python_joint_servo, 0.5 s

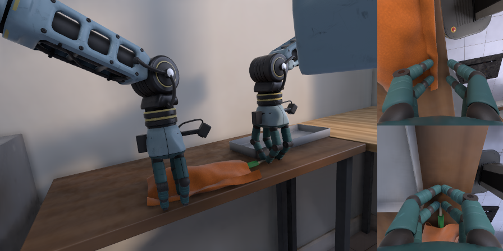R joints 91 40 -117 124 -105 68 92, 340 -116 16, 0 0 -100, -100 9 0, 0, tips 19 -4 131, 19 8 131, -19 9 131, -19 -8 130. L joints 97 51 -124 127 -100 67 -122, 330 178 17, -9 1 -100, -95 29 9, 24, tips 18 20 132, 19 -20 131, -19 -20 131, -19 20 131. Torso joints 639. Base. Camera -17 326 216, 85 -49 -18, -51 -85 -11
right.servo_j([1.584, 0.700, -2.044, 2.169, -1.840, 1.184, 1.606])
right.gripper.move(0.000)
right.move_thumb(0.019, -0.004, 0.131)
right.move_index(0.019, 0.008, 0.131)
right.move_middle(-0.019, 0.009, 0.131)
right.move_ring(-0.019, -0.008, 0.130)
left.servo_j([1.686, 0.893, -2.160, 2.208, -1.737, 1.163, -2.123])
left.gripper.move(0.024)
left.move_thumb(0.018, 0.020, 0.132)
left.move_index(0.019, -0.020, 0.131)
left.move_middle(-0.019, -0.020, 0.131)
left.move_ring(-0.019, 0.020, 0.131)
torso.move(0.639)
base.move(0.000, 0.000, 0.000)

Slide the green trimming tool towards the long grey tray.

right.servo_j([1.614, 0.928, -2.108, 2.282, -1.899, 1.183, 1.533])
right.move_thumb(0.019, -0.001, 0.129)
right.move_index(0.019, 0.003, 0.129)
right.move_middle(-0.019, 0.005, 0.129)
right.move_ring(-0.019, -0.004, 0.129)
left.servo_j([1.684, 0.892, -2.160, 2.205, -1.735, 1.161, -2.125])
left.move_middle(-0.019, -0.022, 0.133)
base.move(0.000, 0.000, -0.001)
